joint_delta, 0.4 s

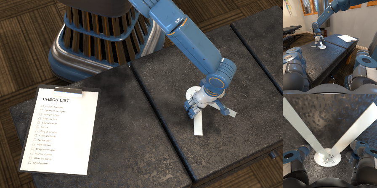R joints 34 79 14 46 141 -55 -57, 548 -402 22, -6 4 -100, -66 -75 1, 84, tips 0 -53 116, 15 54 117, -15 52 117. L joints 32 65 15 95 48 66 -61, 446 55 222, -5 -100 -7, -100 4 3, 115, tips 0 72 116, 15 -71 117, -15 -71 117. Torso joints 31. Camera 511 -1006 1108, -14 46 -88, 94 33 2

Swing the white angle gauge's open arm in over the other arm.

R506508502477512491532485t500507498i500491499m500492498
